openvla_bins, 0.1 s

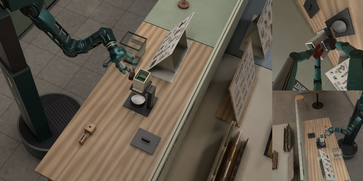R -29 -118 1854, 63 68 37, 8 -53 84, 49, tips 0 -18 154, 56 33 152, -14 8 153. Base. Camera 1733, 5 -58 -81

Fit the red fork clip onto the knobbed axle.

129 128 131 128 128 128 60 128 128 128 128 128 128 128 128 128 128 128 128
